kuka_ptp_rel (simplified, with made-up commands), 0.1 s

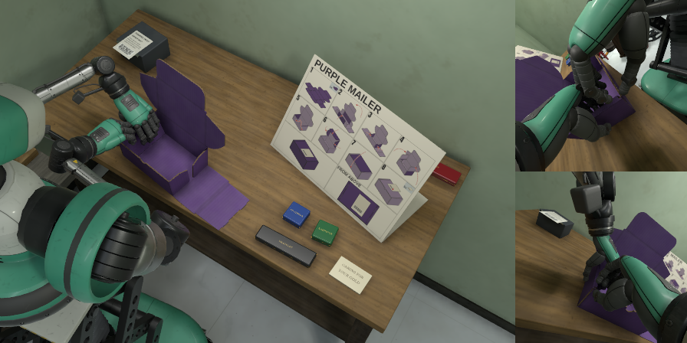R joints 30 0 -76 90 -33 -93 91, 419 105 889, 40 -3 -92, 87 -29 39, 14, tips 16 34 123, 21 62 123, 4 64 124, -13 61 122, -28 62 109. L joints 44 21 -44 63 81 -84 -88, 474 86 845, -1 -4 -100, 33 94 -4, 30, tips 15 -24 125, 21 -70 125, 4 -69 125, -13 -70 121, -28 -72 109. Torso joints 346. Base. Camera -241 -602 2103, 50 22 -84, 41 -91 0

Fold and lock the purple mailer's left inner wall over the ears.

R: GRIP(12.4)
L: PTP_REL {A1 0.27, A2 0.37, A3 0.78, A4 0.81, A5 0.98, A6 -0.95, A7 0.17}
L: GRIP(33.2)
L: SET_thumb({thumb_x -0.1, thumb_y 1.0, thumb_z 0.0})
L: SET_index({index_x 0.1, index_y -1.3, index_z 0.1})
L: SET_ring({ring_x 0.0, ring_y -1.0, ring_z 0.0})
